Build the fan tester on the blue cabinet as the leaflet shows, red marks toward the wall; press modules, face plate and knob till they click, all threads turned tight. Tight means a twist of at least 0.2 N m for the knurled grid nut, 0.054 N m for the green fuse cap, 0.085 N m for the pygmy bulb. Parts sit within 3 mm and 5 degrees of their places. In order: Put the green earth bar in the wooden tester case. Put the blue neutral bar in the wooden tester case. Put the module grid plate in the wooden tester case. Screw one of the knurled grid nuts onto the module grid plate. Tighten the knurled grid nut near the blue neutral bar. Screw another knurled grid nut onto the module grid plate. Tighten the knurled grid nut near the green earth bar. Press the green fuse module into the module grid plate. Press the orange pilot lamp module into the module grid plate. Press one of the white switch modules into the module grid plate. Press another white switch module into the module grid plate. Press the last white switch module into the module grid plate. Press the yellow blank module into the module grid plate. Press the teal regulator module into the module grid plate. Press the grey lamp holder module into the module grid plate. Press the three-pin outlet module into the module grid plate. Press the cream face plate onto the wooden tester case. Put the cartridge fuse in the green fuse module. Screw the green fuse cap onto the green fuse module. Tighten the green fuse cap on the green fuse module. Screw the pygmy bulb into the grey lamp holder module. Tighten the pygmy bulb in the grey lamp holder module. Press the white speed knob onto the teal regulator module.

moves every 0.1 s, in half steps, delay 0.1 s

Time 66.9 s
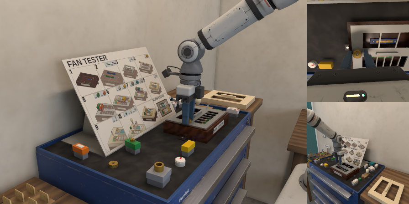C518 R529581459500600500528500596032e601475425

R500500500500386500500
R500500500501386498500
R500500500500384500500
R500500500500384500500
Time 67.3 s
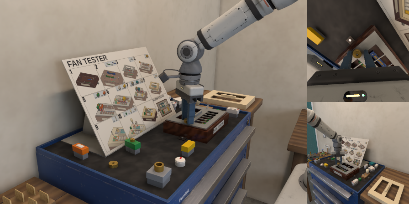C518 R529581459500600500448500585032e601475425

R500500500500384500500
R501500498500384500500
R501500498500384500500
R500500500500384500500
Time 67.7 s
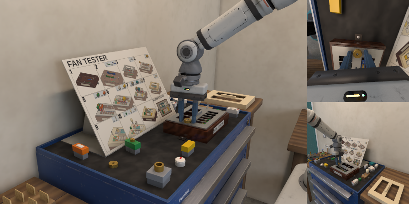C518 R529581459501600500400501508032e601475425

R500498500500388500500
R500498500500406500500
R501500498500432500484
R500500500500484500500
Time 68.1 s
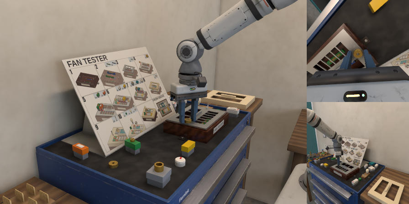C518 R529581459501600500413501450031e601475425

R500500500500538500500
R500500500502582501500
R500500500502604501500
R500500500500614500500
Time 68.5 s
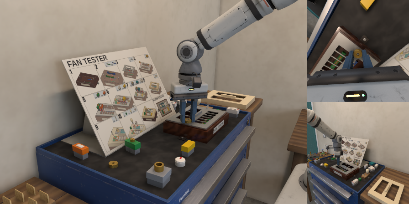C518 R529581459501600500400501498023e601475425

R499500502499616502492
R499500502500616500500
R499500502500616500500
R499500502500616500500
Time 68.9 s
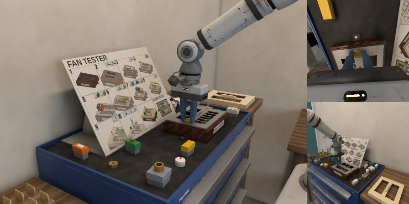C518 R529581459501600500432501573023e601475425

R499500502500616500500
R497500503500616500500
R497500503502616501500
R497500503502616501500
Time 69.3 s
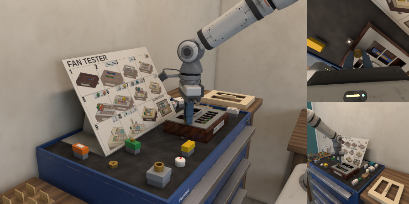C518 R529581459500600500509500600023e601475425

R499500504500616500500
R499500504500616500500
R499500504502616501500
R499500504502616501500
